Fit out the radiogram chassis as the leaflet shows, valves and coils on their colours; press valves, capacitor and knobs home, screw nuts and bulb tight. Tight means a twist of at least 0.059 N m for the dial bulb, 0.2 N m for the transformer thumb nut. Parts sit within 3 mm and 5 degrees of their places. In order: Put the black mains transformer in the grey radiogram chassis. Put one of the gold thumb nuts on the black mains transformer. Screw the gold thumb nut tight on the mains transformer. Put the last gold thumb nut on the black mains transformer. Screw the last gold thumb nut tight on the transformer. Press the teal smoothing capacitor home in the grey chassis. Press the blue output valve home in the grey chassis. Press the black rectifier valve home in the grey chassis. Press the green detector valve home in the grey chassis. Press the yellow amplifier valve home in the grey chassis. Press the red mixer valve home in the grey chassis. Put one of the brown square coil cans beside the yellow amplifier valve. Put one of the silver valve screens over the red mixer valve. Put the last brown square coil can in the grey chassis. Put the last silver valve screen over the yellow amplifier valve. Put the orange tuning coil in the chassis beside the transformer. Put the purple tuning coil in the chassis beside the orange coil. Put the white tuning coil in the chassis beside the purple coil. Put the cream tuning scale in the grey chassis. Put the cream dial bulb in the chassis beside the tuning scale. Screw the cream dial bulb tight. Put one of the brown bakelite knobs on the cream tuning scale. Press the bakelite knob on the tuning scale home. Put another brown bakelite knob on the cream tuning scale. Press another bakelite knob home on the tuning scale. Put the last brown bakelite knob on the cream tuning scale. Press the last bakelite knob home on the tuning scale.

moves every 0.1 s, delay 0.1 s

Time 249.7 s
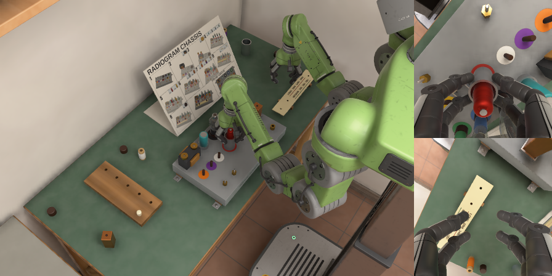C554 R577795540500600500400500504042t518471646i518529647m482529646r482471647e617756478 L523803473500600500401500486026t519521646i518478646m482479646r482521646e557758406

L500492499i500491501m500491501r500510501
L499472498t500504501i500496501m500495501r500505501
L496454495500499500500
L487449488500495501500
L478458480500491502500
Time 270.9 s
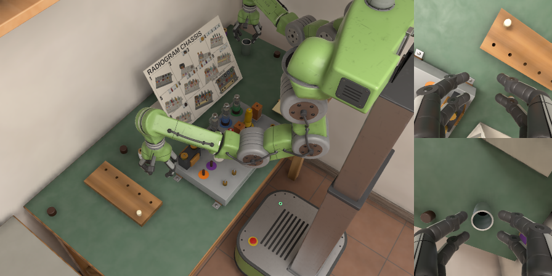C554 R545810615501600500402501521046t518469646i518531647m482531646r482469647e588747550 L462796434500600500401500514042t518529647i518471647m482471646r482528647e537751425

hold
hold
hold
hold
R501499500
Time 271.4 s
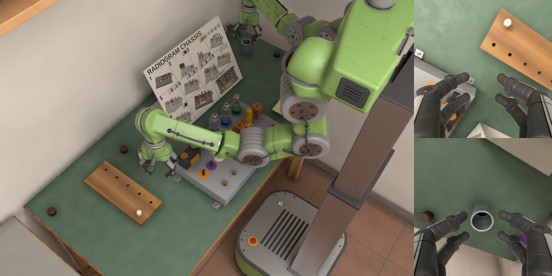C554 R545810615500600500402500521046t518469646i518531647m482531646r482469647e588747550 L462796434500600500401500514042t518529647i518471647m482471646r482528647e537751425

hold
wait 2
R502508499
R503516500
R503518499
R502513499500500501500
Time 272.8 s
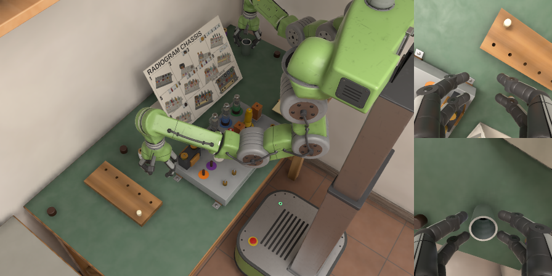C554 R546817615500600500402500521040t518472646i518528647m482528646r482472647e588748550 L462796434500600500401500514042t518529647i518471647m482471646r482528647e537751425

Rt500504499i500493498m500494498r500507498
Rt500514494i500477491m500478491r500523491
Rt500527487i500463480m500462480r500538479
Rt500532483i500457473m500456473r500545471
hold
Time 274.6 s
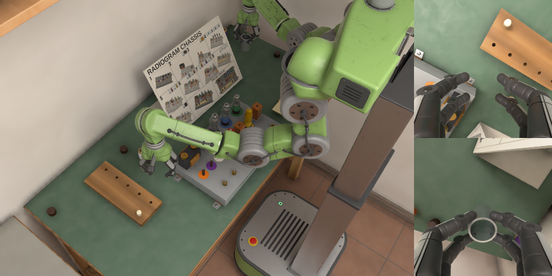C554 R543801606499600501403499523018t520484645i518517645m482518645r482481645e589750544 L462796434500600500401500514042t518529647i518471647m482471646r482528647e537751425

R498490493i501469484m501468484r501534482
R500494496i501469484m501468484r501534482
Ri501469484m501468484r501534482
Ri501469484m501468483r501534482
Ri501469484m501468483r501534482
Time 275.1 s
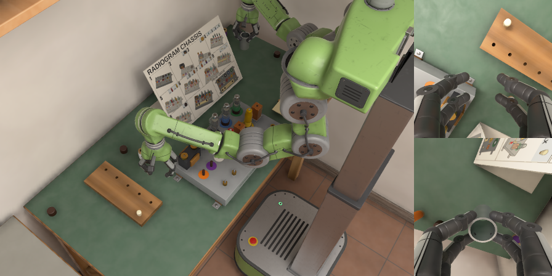C554 R542798603499600500403499523018t520484645i518517645m482518645r482481645e589750543 L462796434500600500401501514042t518529647i518471647m482471646r482528647e537751425

Ri501469484m501468483r501534482
Ri502469484m501468483r501534482 B493504500
Ri502469484m502468483r502534482 B482511500
Ri502469484m502468483r502534482 B468520501
Ri502469484m502468483r502534482 B458526501
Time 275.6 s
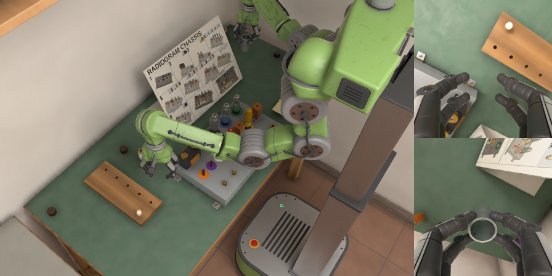C554 R544799598500600499403500523018t520484645i518517645m482518645r482481645e591750536 L464796429501600499401501514042t518529647i518471647m482471646r482528647e540751418

Ri502469484m502468483r502534482 B450530501
Ri502469484m502468483r502534482 B447532501
Ri502469484m502468483r502534482 B449531501
Ri502469484m502468483r502534482 B455528501
Ri502469484m502468483r502534482 B465521501
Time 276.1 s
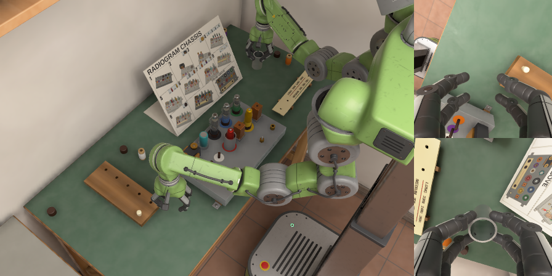C554 R556797567499600500403499522018t520484645i518517645m482518645r482481645e602750509 L477796398500600500401500514042t518529647i518471647m482471646r482528647e550751390

Ri502469484m502468483r502534482 B478514501
Ri502469484m502468483r502534482
Ri502469484m502468483r502534482
Ri502469484m502468483r502534482
Ri502469484m502468483r502534482
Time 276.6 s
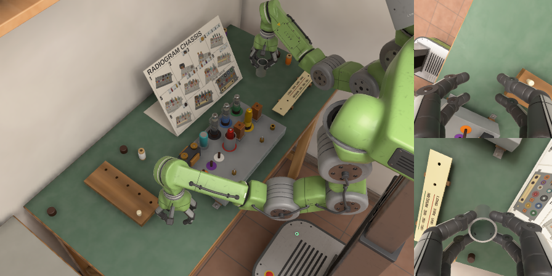C554 R557798563499600500402500522018t520484645i518517645m482518645r482481645e604750503 L478796393501600500401501514042t518529647i518471647m482471646r482528647e553751384

Ri502469484m502468483r502534482
Ri502469484m502468483r502534482
Ri502469484m502468483r502534482
Ri502469484m502468483r502534482
Ri503469484m503468483r502534482
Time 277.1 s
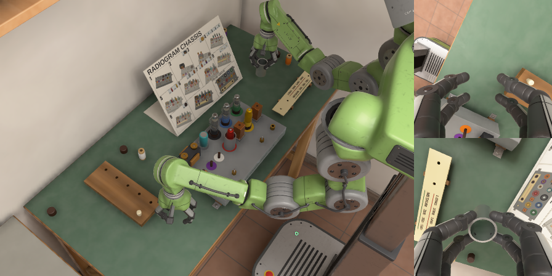C554 R558797562499600500402499522018t520484645i518517645m482518645r482481645e604750502 L479796392500600500401500513042t518529647i518471647m482471646r482528647e553751384

Ri503469484m503468483r503534482
Ri503469484m503468483r503534482
R501486496i503469484m503468483r503534482
R500466491i503469484m503468483r503534482
R497454482i503469484m503468483r503534482
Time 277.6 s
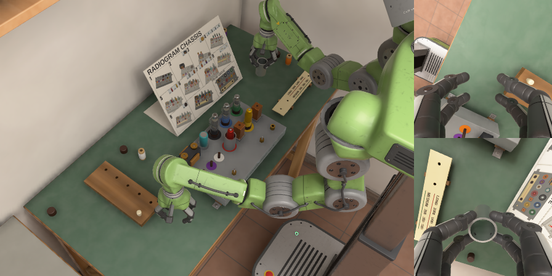C554 R557792561499600500402499522018t520484645i518517645m482518645r482481645e604748502 L478796393500600500401501514042t518529647i518471647m482471646r482528647e553751384

R493457471500501500500i503469484m503468483r503534482
R490467460i503469484m503468483r503534482
R487477453499502499500i503469484m503468483r503534482
R487484449499502499500i503469484m503468483r503534481
R487487447499502499500i503469484m503468483r503534481
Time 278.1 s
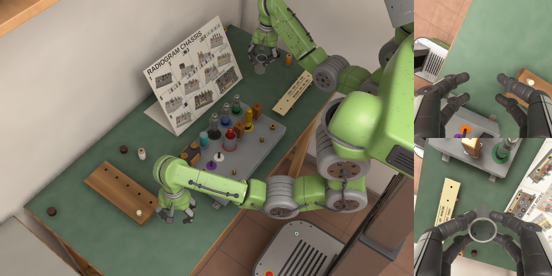C554 R552776542499600501403499524018t520484645i518517645m482518645r482481645e604743491 L478796393501600500401501514042t518529647i518471647m482471646r482528647e553751384

R487489446i503469484m503468483r503534481
R487489446499502500500i503469484m503467483r503534482
R487489446499502500500i503469484m503467483r503534482
R487489447499502500500i503469484m503467483r503534482
R488490449i503469484m503468483r503534481
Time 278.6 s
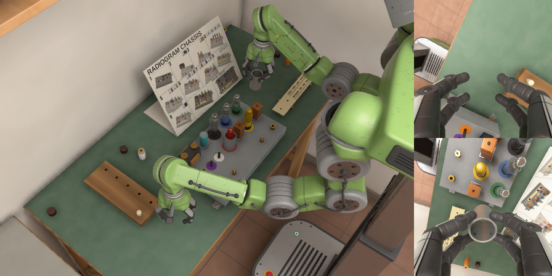C554 R545771515499600501404499527018t520484645i518517645m482518645r482481645e607737478 L478796393501600500401501514042t518529647i518471647m482471646r482528647e553751384

R489491454499501499500i503469484m503468483r503534481
R491497462499501499500t497519491i504469484m503467483r503534482
R493505471499501500500i504469484m504467483r503534481
R496511481i504469484m504468483r504534481
R499513490i504469484m504468483r504534481
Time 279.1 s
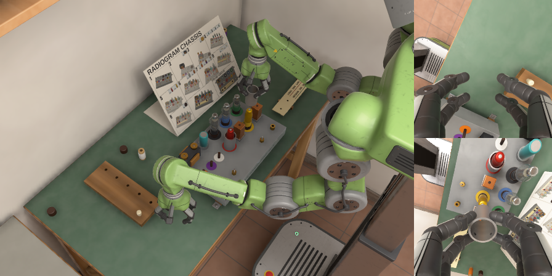C554 R541771497500600501404500529018t519484645i518517645m482518645r482481645e608737471 L478796393501600500401501514042t518529647i518471647m482471646r482528647e553751384

R501510497i504469484m504468483r504534481
R502505500i504469484m504468483r504534481
Ri504469484m504468483r504534481
Ri504469484m504468483r504534481
Ri504469484m504468483r504534481
R501501499i504469484m504468483r504534481
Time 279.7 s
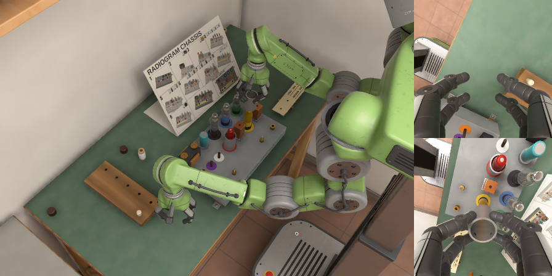C554 R541774496500600500404500529018t519484645i518517645m482518645r482481645e608739471 L478796393500600500401500514042t518529647i518471647m482471646r482528647e553751384

R500503499500501500500i504469484m504468483r504534481
R500506500i504469484m504468483r504534481
R501509500i504469484m504468483r504534481
R501512500501500500500i504469484m504468483r504534481
R501514500i504469484m504468483r504534481
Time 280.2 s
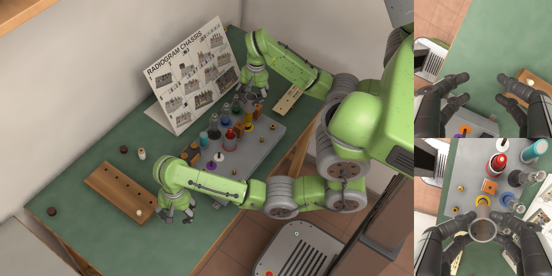C554 R540777496500600500405500530018t519484645i518517645m482518645r482481645e608741471 L478796393501600500401501514042t518529647i518471647m482471646r482528647e553751384

R502520500i504469484m504468483r504534481
R502527500i504469484m504468483r504534481
R502532500i504469484m504468483r504534481
R501533500i504469484m504467483r504534481
R501528500i504469484m504467483r504534481
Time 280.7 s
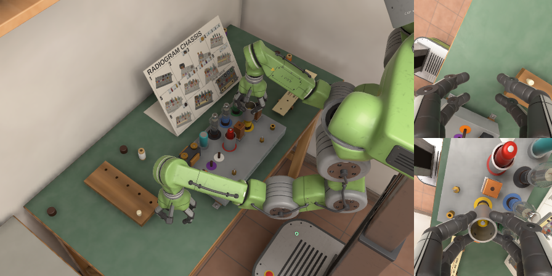C554 R540792496500600501405500530018t519484645i518517645m482518645r482481645e609753471 L478796393500600500401500514042t518529647i518471647m482471646r482528647e553751384

R502520500i504469484m504467483r504534481
R502511500i504469484m504468483r504534481
R502504500i504469484m504468483r504534481
Ri504469484m504468483r504534481
Ri504469484m504468483r504534481
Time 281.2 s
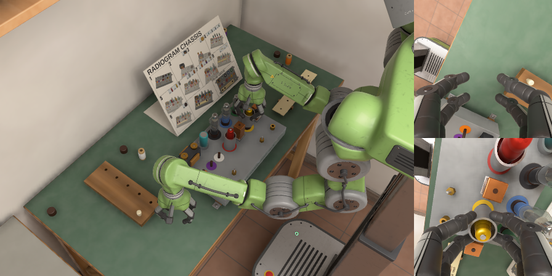C554 R540798496500600501405500530018t519484645i518517645m482518645r482481645e610756470 L478796393500600500401500514042t518529647i518471647m482471646r482528647e553751384

Ri504469484m504467483r504534481
R501500500i504469484m504467483r504534481
R500502500i505469484m504467483r504534481
R500503500499499500500i505469484m504468483r504534481
R501504500i505469484m505468483r504534481
R502506500i505469484m505468483r504534481
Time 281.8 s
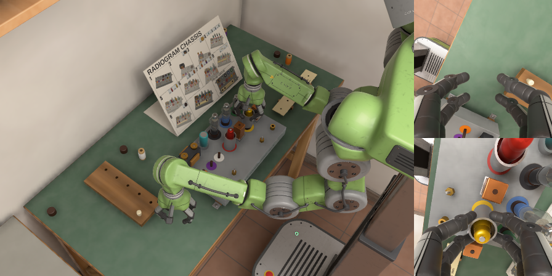C554 R540799496500600500404500529018t519484645i518517645m482518645r482481645e610757470 L478796393500600500401501514042t518529647i518471647m482471646r482528647e553751384

R502508500i505469484m505467483r505534481
R501508500i505469484m505467483r505534481
R501508500i505469484m505467483r505534481
R501505500i505469484m505467483r505534481
Ri505469484m505467483r505534481
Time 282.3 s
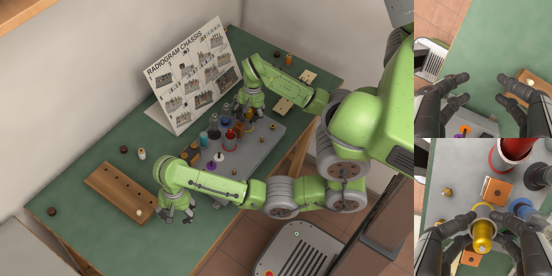C554 R540803496500600500404500529018t519484645i518517645m482518645r482481645e611758470 L478796393500600500401501514042t518529647i518471647m482471646r482528647e553751384

Ri505469484m505467483r505534481
Ri505469484m505467483r505534481
Rt498519491i503470485m503469484r503533482
R502501500t499509496i503485494m502484494r502517493
R502502500t500499500i500499500m500499500r500501500
Ri500501500m500501500r500499500
R502501500t500499500i500501500m500501500r500499500
Rt499498500i500501500m500501500r500499500
R501501500t499497500i500502500m500502500r500498500
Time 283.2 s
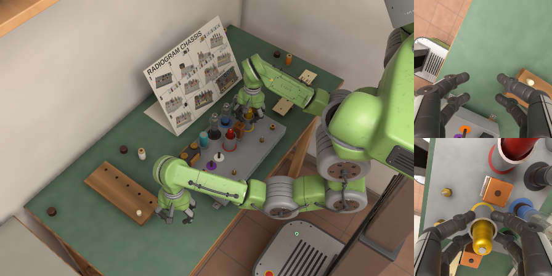C554 R540803496500600500404500529023t520481645i518520646m482521645r482478646e611759470 L478796393500600500401501514042t518529647i518471647m482471646r482528647e553751384

Rt499492500i500508500m500507500r500493500
R501499500t499490502i500510501m500509501r500492501
Rt500493502i500507501m500505501r500494501
R502498500t500498501i500502501r500498501
R502484500
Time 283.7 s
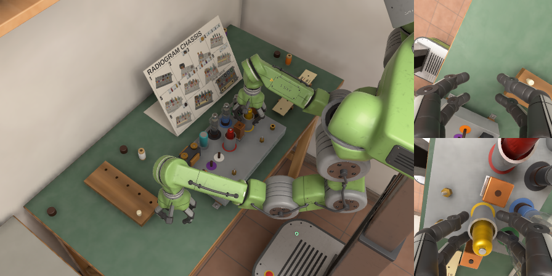C554 R540803496500600500404500529043t519470647i518529646m482529646r482471647e611759470 L478796393500600500401501514042t518529647i518471647m482471646r482528647e553751384

R502464501500499500500
R504452508500494500500
R510453518500487500500
R516466530500478500500
R522484540500470500500
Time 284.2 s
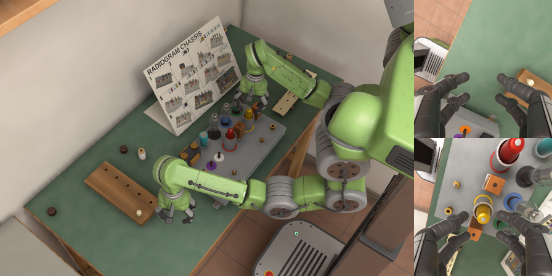C554 R542787500499600500402499521042t519471647i518529647m482529646r482471647e610750472 L478796393501600500401501514042t518529647i518471647m482471646r482528647e553751384

R525500547500466499500
R526508549501465499500
R526513550501464500500
R526514549501463500500
R527514549501463500500
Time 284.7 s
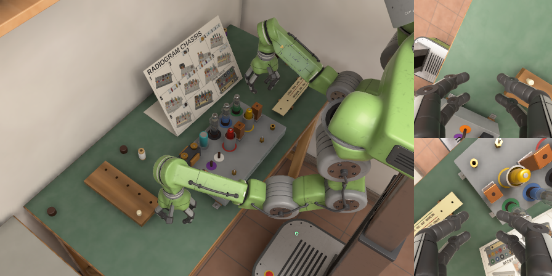C554 R554787525499600499409499458042t519471647i518529647m482529646r482471647e613745480 L478796393500600500401501514042t518529647i518471647m482471646r482528647e553751384

R527513549501463500500
R527513549501463500500
R526513549501463500500
R526514549501464500500
R526513550501463500500
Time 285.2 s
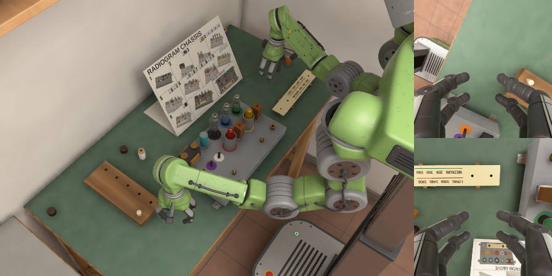C554 R567794550500600499454499411042t519471647i518529647m482529646r482471647e613742492 L478796393500600500401500514042t518529647i518471647m482471646r482528647e553751384

R526513550501463500500
R526512550502463501500
R526513549502464501500
R526513549502463501500
R525512546501465500500
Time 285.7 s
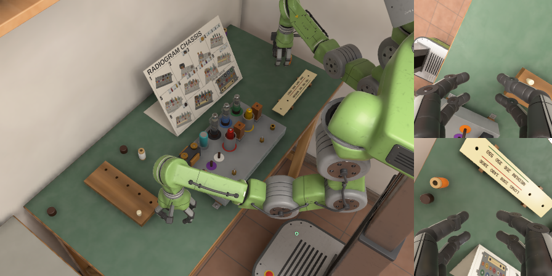C554 R579801576500600499517499401041t519471647i518529647m482529646r482471647e613737509 L478796393500600500401500514042t518529647i518471647m482471646r482528647e553751384

R523511542501468500500
R518514534502474500500
R513519525502481501500
R507520514502488501500
R504517507
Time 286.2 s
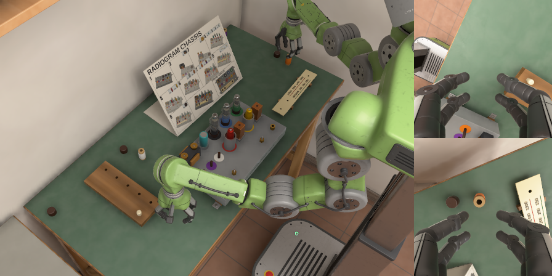C554 R589810594500600498559499420041t519471647i518529647m482529646r482471647e614731524 L479796393500600500401500514042t518529647i518471647m482471646r482528647e553751384

R501511501
R500504499501500500500
hold
hold
hold
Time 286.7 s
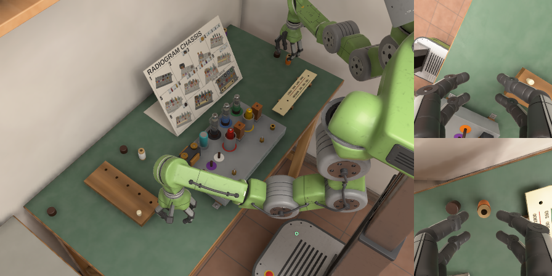C554 R589814596500600500562500421041t519471647i518529647m482529646r482471647e614731525 L479796393500600500401500514042t518529647i518471647m482471646r482528647e553751384

hold
R500499498
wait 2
R500500498t500501500i500499500r500501500
R501506497t500502499i500497499m500497499r500504499
R502513497t500508498i500488497m500489498r500512497
R502514497t500502500i500497500m500498500r500503500
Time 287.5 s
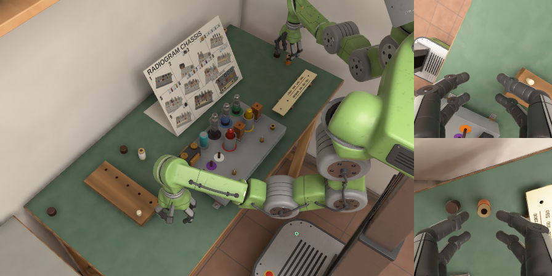C554 R589816595500600500561500421038t519473646i518526646m482527646r482473646e614733525 L479796393500600500401500514042t518529647i518471647m482471646r482528647e553751384

R501510498t500506499i500491498m500492498r500509498
R501505499t500497501i500505501m500504501r500495501
hold
hold
hold
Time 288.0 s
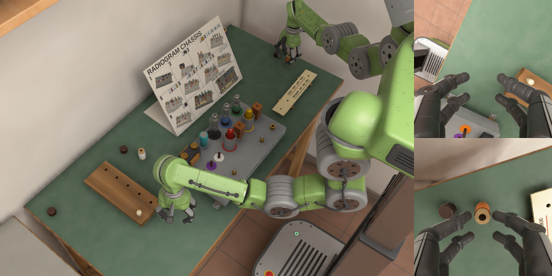C554 R589820595500600500561500421034t519474646i518525646m482525646r482475646e614733525 L479796393500600500401500514042t518529647i518471647m482471646r482528647e553751384

Rt500502500i500498500m500498500r500502500
Rt500508500i500492500m500492500r500509500
Rt500511500i500489500m500489500r500511500
Rt500503500i500499500m500498500r500502500
Rt500509496i500486495m500486495r500514495
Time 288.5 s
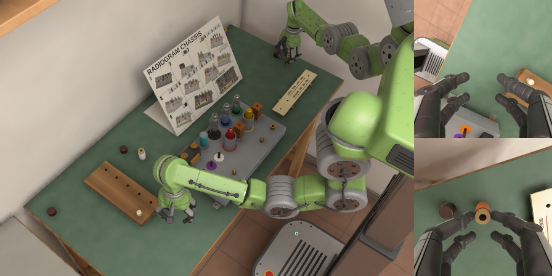C554 R589820595500600500562500421021t519482647i518519646m482518646r482482646e614733525 L479796393500600500401500514042t518529647i518471647m482471646r482528647e553751384

Rt500522489i500469484m500470484r500530484
Rt500533481i500455471m500457471r500543471
Rt500533481i500456470m500467476r500533476
R500495498i500456470m500468478 L499500499
R498476496r500531478e500504492 L490499501
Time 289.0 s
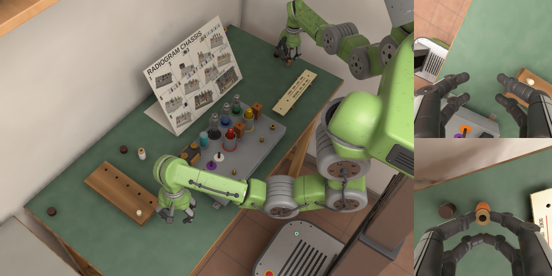C554 R589819595500600500561500421014t519485645i518515645m482505640r482495640e614733525 L478796393500600500401500514042t518529647i518471647m482471646r482528647e553751384

R496456492500499500500t500531482i500457471m500469479r500531479 L480498502
R490449482500497500500i500458472m500470479r500530479 L477498502
R484454470500496499500t500530483i500458473m500471480r500530480 L481499501
R478465460499494499500t500529484i500459475m500472481r500529481 L486499501
R474474455499493500500i500460475r500528481 L491499501
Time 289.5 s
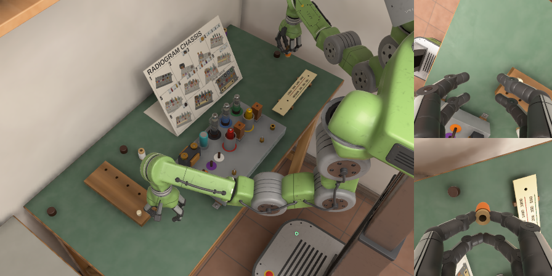C554 R583799584500600501565501424014t519485645i518515645m482505641r482495641e614735513 L469795394501600500401501514042t518529647i518471647m482471646r482528647e543749385

R472481452499493500500t500528485m500473482r500528482 L496500500
R472484451499493500500t500527485i500461476m500474483r500527482 L499499500
R472485450498493500500
R472485451498493500500t500527486i500462477r500526483
R472485451499493499500
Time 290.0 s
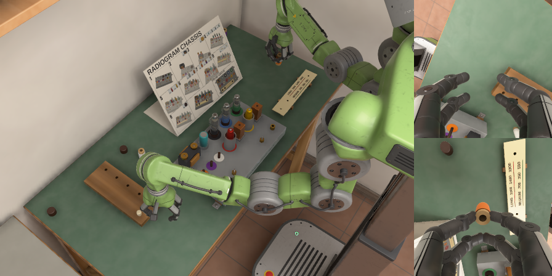C554 R569790560500600501574501433015t519485645i518516645m482505641r482495641e612738496 L467795395501600500401501514042t518529647i518471647m482471646r482528647e542749386

R472485450499493499500
R472485450499493500500t500526486m500475484
R472485451498493500500i500462478r500525484
R472486451498493500500i500463478
R472486451499493500500
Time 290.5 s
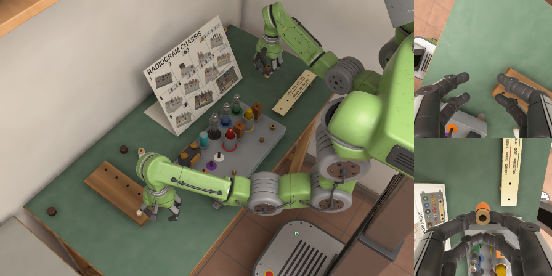C554 R555783535501600501582500443015t519485645i518516645m482505641r482495641e611737484 L467795394500600500401501514042t518529647i518471647m482471646r482528647e542749386

R473486451499493500500
R472485451499493500500
R472486451499493500500
R473486451499493500500
R473486451499493501500
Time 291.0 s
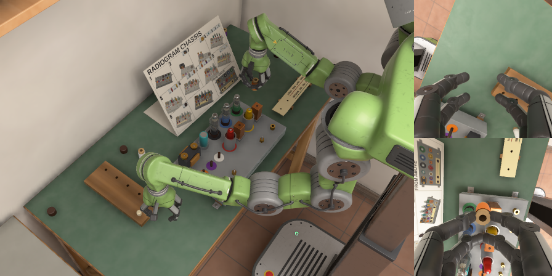C554 R541776510501600501588499453015t519485645i518516645m482505641r482495641e607734476 L467795394500600500401501514042t518529647i518471647m482471646r482528647e542749386

R473486451499493501500
R473487452499493500500
R473487452499493500500
R473486452499493501500
R473486452499493501500
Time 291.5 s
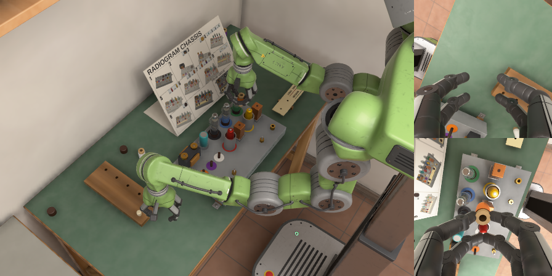C554 R527769485501600500593499464015t519485645i518516645m482505641r482495641e598729469 L467795394500600500401500514042t518529647i518471647m482471646r482528647e542749386

R473487452499493500500
R473487452499493500500
R473489452499493501500
R473493452500493501500
R473500451500493501500
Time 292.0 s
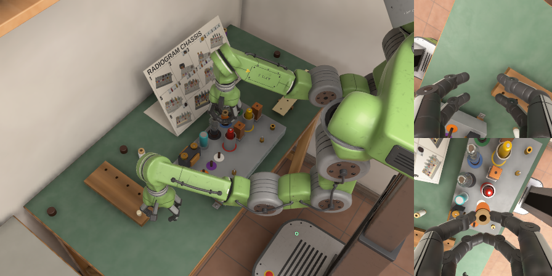C554 R512764460501600500597499476015t519485645i518516645m482505641r482495641e586724460 L467795394500600500401500514042t518529647i518471647m482471646r482528647e542749386

R474509453499493501500e476497480
R477521457499494502500e480504482
R480532464499495502500
R486543473499496501500
R490546482499497502500
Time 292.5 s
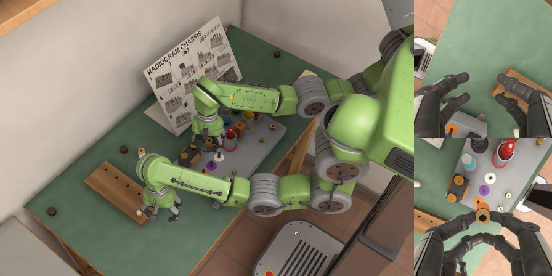C554 R501774440502600500599498486015t519485645i518516645m482505641r482495641e577725452 L467796394500600500401500514042t518529647i518471647m482471646r482528647e542750386

R496545490
R499538496
R501527500
R501518501500500501500
R501509501
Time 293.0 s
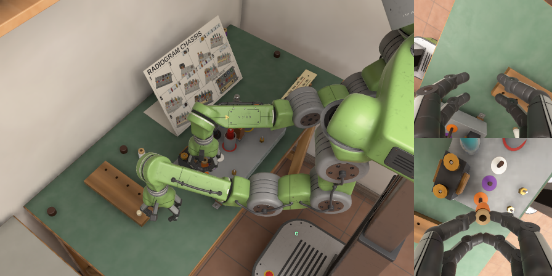C554 R499793436501600500599499488015t519485645i518516645m482505641r482495641e575735450 L467795394500600500401500514042t518529647i518471647m482471646r482528647e542750386

hold
hold
hold
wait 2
R502499501
R503499502 L503499501
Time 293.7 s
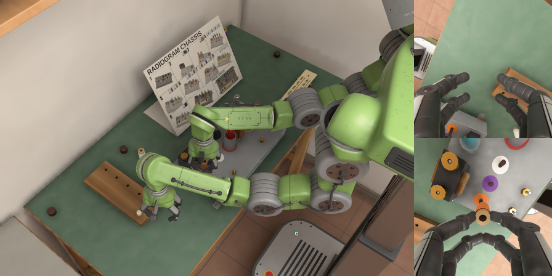C554 R499795436501600500599499488015t519485645i518516645m482505641r482495641e575735450 L467795394501600500401501514042t518529647i518471647m482471646r482528647e542750386

hold
hold
hold
R500501501
R499504503499500501500
R499506503
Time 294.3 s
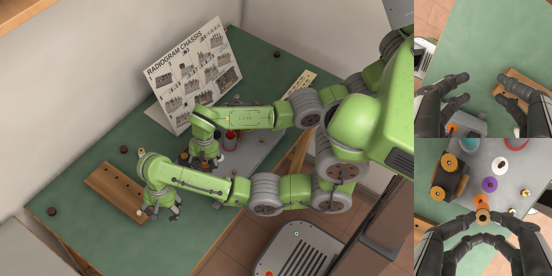C554 R499795437500600500599499488015t519485645i518516645m482505641r482495641e575736450 L468795395500600500401501514042t518529647i518471647m482471646r482528647e542750386

R500507503499500501500
R501505502
R502504501
R502504500
R502506500
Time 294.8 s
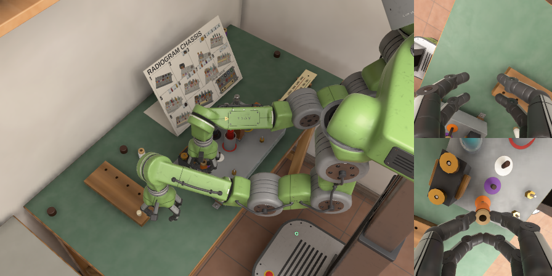C554 R498798438500600498599500488015t519485645i518516645m482505641r482495641e575737451 L468795395501600500401501514042t518529647i518471647m482471646r482528647e543750386

R502511500
R501516500
R501516500
R502512501
hold
